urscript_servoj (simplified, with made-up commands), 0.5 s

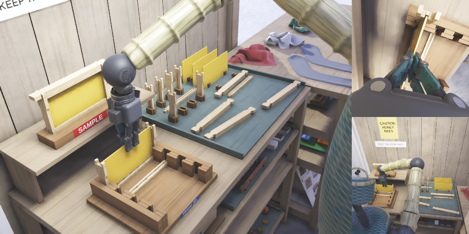R joints 122 7 58 93 -57 -65 -21, 706 155 999, 0 0 -100, -100 -1 0, 2. Torso joints 612. Base. Camera 83 707 1614, 53 -65 -55, -80 -60 -5
servoj([2.1226, 0.1166, 1.0182, 1.6244, -0.9893, -1.1300, -0.3591])
rq_move(250)
set_torso([0.612])
set_base([0.000, 0.000, 0.0000])

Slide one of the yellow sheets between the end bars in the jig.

servoj([2.1153, 0.1126, 1.0081, 1.6261, -0.9960, -1.1143, -0.3564])
rq_move(255)
set_base([0.000, 0.000, -0.0003])
